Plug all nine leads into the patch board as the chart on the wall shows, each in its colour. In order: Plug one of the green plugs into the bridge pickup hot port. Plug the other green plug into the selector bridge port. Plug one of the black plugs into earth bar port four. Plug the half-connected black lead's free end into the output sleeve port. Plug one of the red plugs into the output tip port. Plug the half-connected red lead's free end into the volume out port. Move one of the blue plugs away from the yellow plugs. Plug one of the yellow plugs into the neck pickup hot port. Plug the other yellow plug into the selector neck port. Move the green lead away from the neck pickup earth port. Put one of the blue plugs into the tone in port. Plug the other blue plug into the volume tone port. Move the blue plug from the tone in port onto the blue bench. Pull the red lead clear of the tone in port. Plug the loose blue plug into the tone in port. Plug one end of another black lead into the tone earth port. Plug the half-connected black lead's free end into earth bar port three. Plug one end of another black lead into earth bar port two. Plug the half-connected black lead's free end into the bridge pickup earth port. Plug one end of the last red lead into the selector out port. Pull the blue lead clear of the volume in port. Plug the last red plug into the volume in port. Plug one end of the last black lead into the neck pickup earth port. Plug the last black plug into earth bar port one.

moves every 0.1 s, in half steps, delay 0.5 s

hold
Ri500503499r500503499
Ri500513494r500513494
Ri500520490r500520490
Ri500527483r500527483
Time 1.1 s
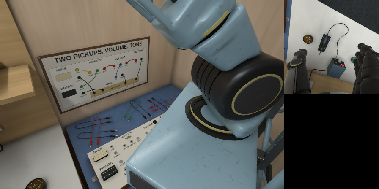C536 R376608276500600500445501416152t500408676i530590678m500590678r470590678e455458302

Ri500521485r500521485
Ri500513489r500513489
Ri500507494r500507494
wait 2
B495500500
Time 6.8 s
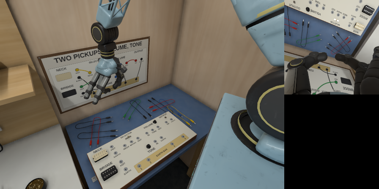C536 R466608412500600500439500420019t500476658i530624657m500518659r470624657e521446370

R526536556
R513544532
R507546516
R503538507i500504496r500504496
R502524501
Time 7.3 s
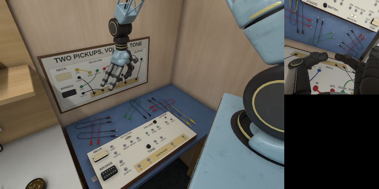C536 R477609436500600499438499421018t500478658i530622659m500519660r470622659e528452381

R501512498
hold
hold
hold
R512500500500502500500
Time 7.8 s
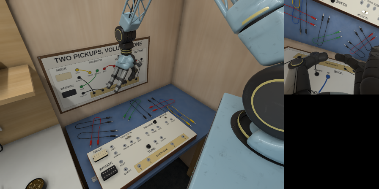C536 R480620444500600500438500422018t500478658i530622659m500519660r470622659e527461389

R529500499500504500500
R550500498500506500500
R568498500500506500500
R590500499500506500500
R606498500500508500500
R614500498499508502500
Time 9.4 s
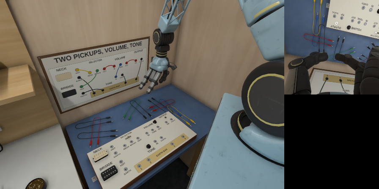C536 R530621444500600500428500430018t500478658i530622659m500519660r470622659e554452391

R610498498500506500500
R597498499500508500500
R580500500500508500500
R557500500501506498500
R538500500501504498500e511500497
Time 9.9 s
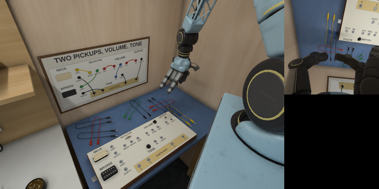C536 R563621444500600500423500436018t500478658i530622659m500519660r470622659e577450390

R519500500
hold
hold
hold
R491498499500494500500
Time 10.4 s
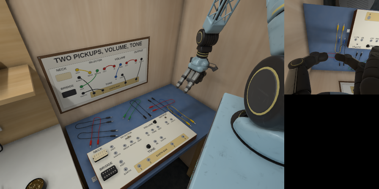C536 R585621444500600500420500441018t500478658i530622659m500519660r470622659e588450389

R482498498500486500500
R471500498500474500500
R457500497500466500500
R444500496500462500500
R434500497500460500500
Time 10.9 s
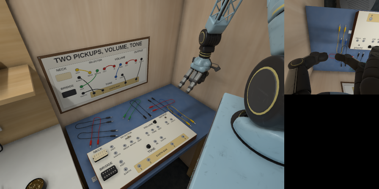C536 R586621444500600500419500441018t500478658i530622659m500519660r470622659e588450389

R429500496500460500500
R429500496500460500500
R429500496500462500500
R430500494500462500500
R429498496500460500500
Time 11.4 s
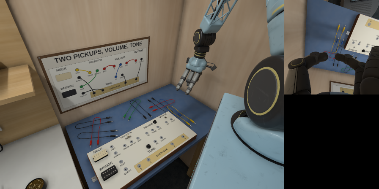C536 R576621443500600500438500421018t500478658i530622659m500519660r470622659e585450389

R429498496500460500500
R429500496500462500500
R428502495500462500500e468506506
R428500495500462500500e470506507
R429500496500460500500e472508506
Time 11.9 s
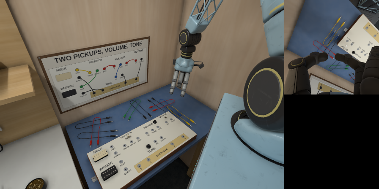C536 R559621442500600500467500406018t500478658i530622659m500519660r470622659e579450391

R431500497500460500500e476510509
R429502496499462502500e476512511
R429510496500462500500e474516515
R428522495502460501500e470524521
R429538496502460501500e464536527
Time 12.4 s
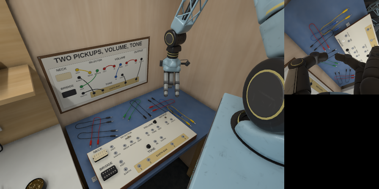C536 R539621441501600500506500400018t500478658i530622659m500519660r470622659e570452393

R429548496500462500500e458544533
R429560496500462500500
R428566495500462500500e469566546
R429572496502462501500
R431572497501462503500
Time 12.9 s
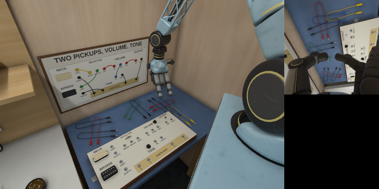C536 R522623440501600500538500407018t500478658i530622659m500519660r470622659e564456396

R429572496502460501500e472578541
R429570496502460501500e473582540
R432570495502462501500e465580533
R432568495502462501500e475584532
R439562495502462501500e482580529
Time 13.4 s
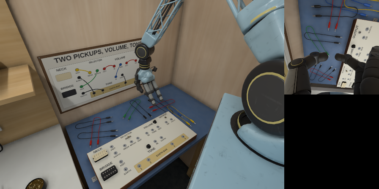C536 R502641439501600500570499429018t500478658i530622659m500520660r470622659e552475409

R452554498502464501500
R465538499502470501500e489550514
R476526497502480501500e504538512
R491510499502490501500
hold
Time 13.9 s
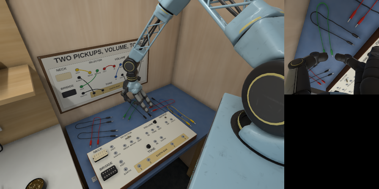C536 R484659438501600500591499458018t500478658i530622659m500520660r470622659e547497418

hold
R498500499
R500502500
R495516497499496502500e507520507
R493532493500492500500e509542512
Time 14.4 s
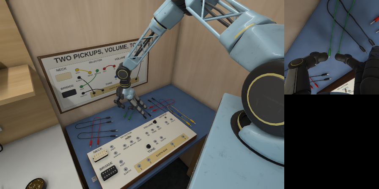C536 R477667438501600500597500477018t500478658i530622659m500520660r470622659e545506421

R494550491500490500500e511560516
R493554493500490500500e516564517
R496546495500492500500e509554512
R498532499
R500522500
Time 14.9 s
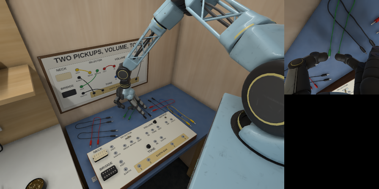C536 R476669437500600500598500479018t500478658i530622659m500520660r470622659e546510422

R500514500
hold
hold
Rt500502500i500503498m500498500r500503498
R502504501t500505500m500496500
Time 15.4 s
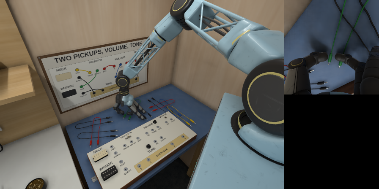C536 R475680436500600500599500485018t500478658i530622659m500520660r470622659e547522424

R502506501
Rm500496501
Rt500503501m500496501
Rt500503501m500496501
Rm500496501
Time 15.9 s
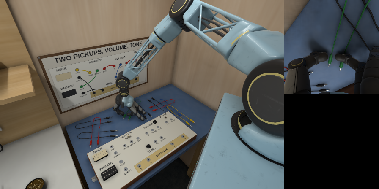C536 R475681436500600500599500485017t500479657i530623658m500519660r470623658e547522424

Rt500504500m500496500
R503508499t500502499i500499501m500495498r500499501
Rt500506497i500495505m500490495r500495505
Rt500503498i500493506m500494497r500493506
Rt500502500m500496499
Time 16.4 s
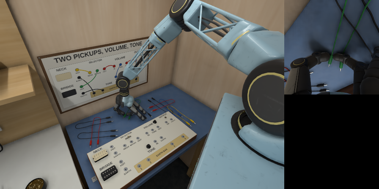C536 R475681436500600500599500485006t500484658i530625657m500513660r470625657e547522424

R500502500i500497502r500497502
R500498500i500497503r500497503
R500488500
R501478498e516486501
R500468500t500503499i500500499m500495498r500500499e521482501
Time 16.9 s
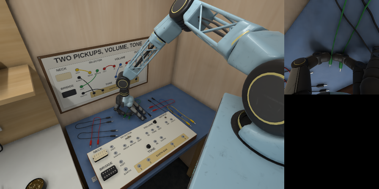C536 R475681436500600500599500485002t500485657i530621660m500511659r470621660e547522424

R500466500t500504498i500501499m500494497r500500499e521482501
R497476501i500497502r500497502
Rt500505498i500492505m500493497r500493505
Rt500505498i500492506m500493496
Ri500492505m500492496r500492505
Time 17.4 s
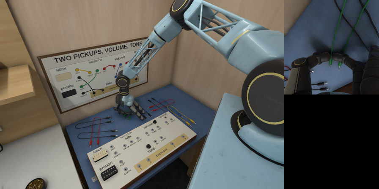C536 R475678436501600500599499485002t500485658i530618663m500510660r470618663e549519424

Rt500506497i500493504m500491495r500493505
R501506498i500494504m500490495r500493504
R500518500t500507497i500495503m500489494r500494504
R500528500t500507496i500495503m500488493r500494503
R500528500t500507496i500495503r500495503
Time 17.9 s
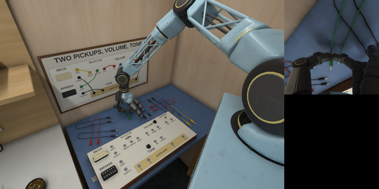C536 R475674436500600500599500485000t500487657i530612667m500509660r470612666e551518424

R500520500i500495503m500489494r500495502
R503518499t500508496m500488493r500496502
R502516501t500508495i500496502m500487492r500497501
Rt500509495i500497501m500486492r500499501
Ri500498501m500485491r500501500
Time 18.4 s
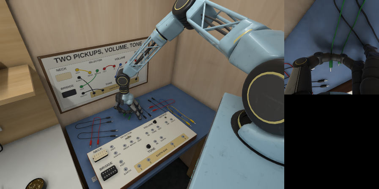C536 R475678436501600500599499485000t500488657i530604672m500507659r470602673e549521425

Rt500510494i500499501r500501500
Rt500511494i500500501m500484490r500501499
Rt500509494i500501499m500487491r500502498
Rt500501497i500509494m500497496r500506497
Rt500492499i500516489m500509499r500512493
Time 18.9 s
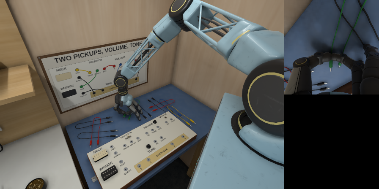C536 R475679436504600500599496485000t500488658i530604671m500507659r470603672e546522424

Rt500490500i500514490m500513500r500509494
Rt500490501i500513489m500513502r500510493
Rt500494501i500510491m500507502r500508494
Ri500506495r500510492
Ri500501500
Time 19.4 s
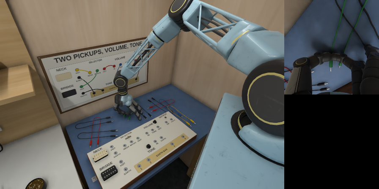C536 R475679436504600500599496485000t500488658i530607670m500507659r470607670e546522424

Ri500497503r500502498
R499498497
Ri500499501
R500496500i500502498
R500494500i500502498
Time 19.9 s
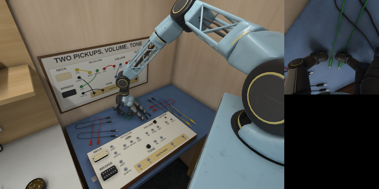C536 R476680437501600500599499485018t500478658i530628654m500520660r470624658e549522425

R500492500
R500488500i500502498
R500482500
R500478500
R500476500
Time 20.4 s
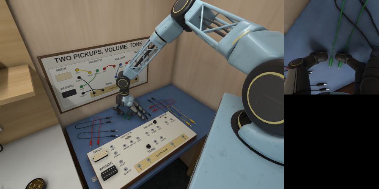C536 R475680437500600500599500485019t500477658i530624658m500520660r470625657e549522425

R500482500
R500492500
hold
R500500500
hold
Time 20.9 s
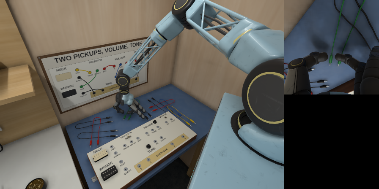C536 R475676436500600500599500485019t500477658i530623659m500520660r470625657e550518424

R499502497500498500500e520516505
R499508494500494500500e544544513
R500514493500492500500e564576519
R499514494500492500500e585600518
R500508500e580598512
Re549560505
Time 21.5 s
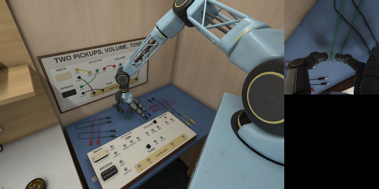C536 R475674436500600500599500485019t500477658i530623659m500520660r470625657e551518425

R500500504
hold
hold
hold
R500502500502500501500
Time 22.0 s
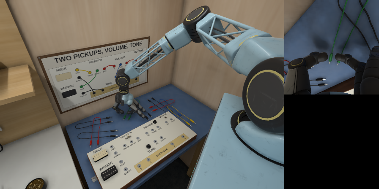C536 R475676435501600500600499491019t500477658i530623659m500520660r470625657e566536428

hold
R500504500e504510500
R501512503
R502522501
R498518499
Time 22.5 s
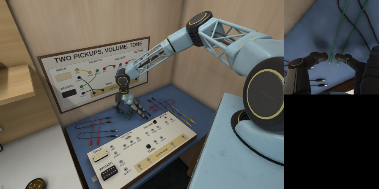C536 R475676436500600500600500491019t500477658i530623659m500520660r470625657e568539428

R497510493
R495502485
R495500478
R495500478
R495500485
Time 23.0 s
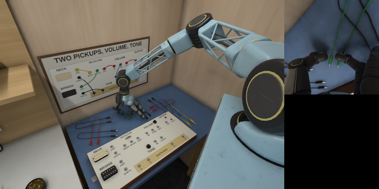C536 R475680436500600501600500491019t500477658i530623659m500520660r470625657e568542428

R499500494
R501500503
R501502503
R500504500
Re507508500
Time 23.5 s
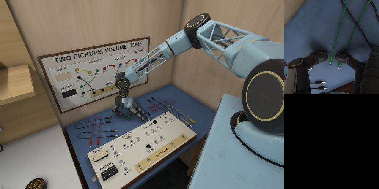C536 R474680432500600501600500491019t500477658i530623659m500520660r470625657e566541428

Ri500504497
Ri500504496
Ri500502498
hold
Ri500499501
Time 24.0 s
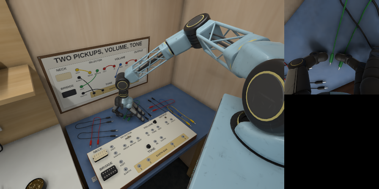C536 R474681432500600501600500491019t500477658i530623659m500520660r470625657e566542428

R503500502t500504500m500496500
R508500503t500505500m500495500
Rt500505500m500495500
R503502502t500504500m500495500
Rt500503500m500495500
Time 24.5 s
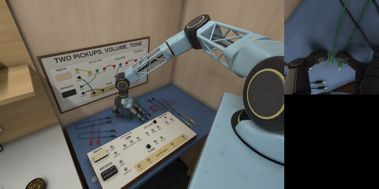C536 R474681432500600501600500491019t500477658i530626656m500520660r470625657e567542428

R500502500t500503500m500495500
Rt500503498i500499501m500494497r500498501
Rt500510494i500494505m500483490r500494505
Rt500512493i500493506m500480488r500493506
R500502500t500509495i500493506m500485492r500492506
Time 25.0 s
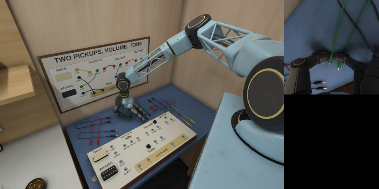C536 R475681433500600501600500491007t500483658i530625657m500513660r470625657e568542428

Rt500507496i500492506m500489494r500492506
Rt500508496i500493506m500488493r500492506
R498502499m500487493
R498498499t500509495i500494504m500486492r500493505
R498490499i500498502m500485492r500492506
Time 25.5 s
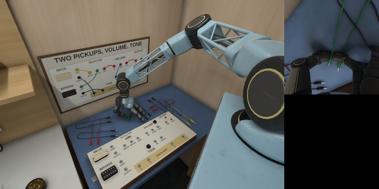C536 R475681433500600501600500491002t500485657i530620661m500510659r470620661e567542428

R500482500t500510495i500498502m500484491r500492505
R500472500t500511494i500496503m500484490r500493505
R500466500i500497502m500483490r500494504e519480500
R500472500t500509495i500497502m500487492r500492505
Ri500499500m500485491
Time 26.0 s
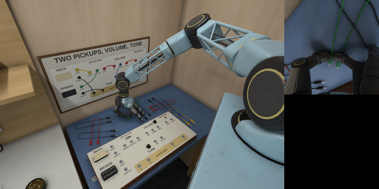C536 R475680432501600501600499491002t500485657i530615665m500510660r470614665e567541428

Rm500487492r500494503
Ri500501499r500495502
Rr500496502
Rr500496502e491486499
Re473464497
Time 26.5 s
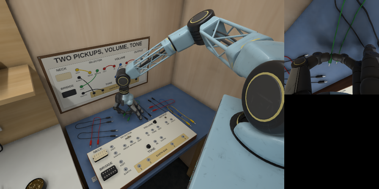C536 R475673433500600501600500491002t500485658i530607671m500510660r470602673e569536428

R498498499e458450495
Re459448493
Rr500499500e456450491
Re457452490
Rm500485491e454452488
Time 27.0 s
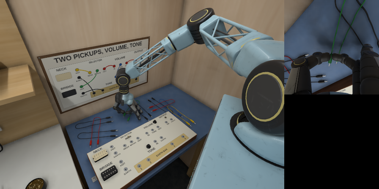C536 R475674433500600501600500491002t500485658i530603673m500510660r470596676e569536428

Ri500505497m500487492e464464489
hold
hold
hold
R498482499
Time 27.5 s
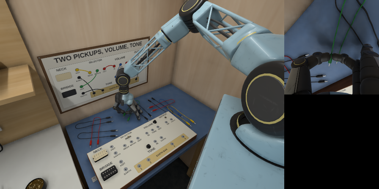C536 R475674432500600501600500490002t500485658i530603674m500510660r470594676e555521425

R498462499
R500440500503500499500
R503426499506502499500
R502408497508504498500
R503396492512506496500m500485491e500404469
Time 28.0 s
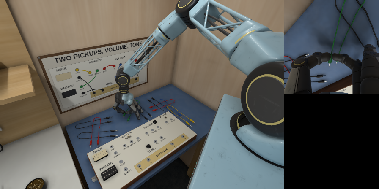C536 R475672432500600501600500490002t500485658i530607671m500510660r470595676e553518425

R504390490515508495500t500511494m500483489e497400463
R504390490515508495500t500513492m500480487e494398456
R504388490515508495500t500515491m500477485e494398449
R503388488516508493500t500516490m500475482e493404446
R504390486516508493500t500518488m500473479e495408443
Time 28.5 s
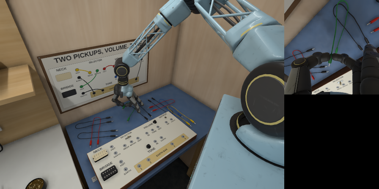C536 R475652432501600507599500488002t500485658i530608671m500510660r470595676e554498419

R505390489516508493500e497412441
R505390489516508493500e497416437
R505390489516508493500e498420435
R503390488516506493500e499424433
R505390489515508491500e500430432
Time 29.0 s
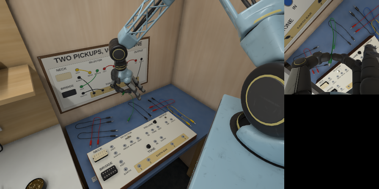C536 R477623430506597522598499480001t500485658i530608671m500510660r470595676e553472406

R505390489515508491500e499434429
R505394489514508492500e501440430
R504404490514508492500e497448437
R503418492515508491500e492460445
R501436494515508491500e484472457
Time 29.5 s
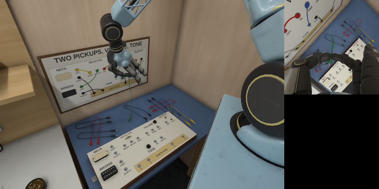C536 R478596427511593534597498474001t500486658i530608671m500510660r470595676e554455392

R500454496515508491500e482482468
R499474497e486492484
R500492500504502498500t500516490m500475482r500499500
Rt500513492i500499501m500479486r500498501
Rt500509494i500497502m500484490r500495502
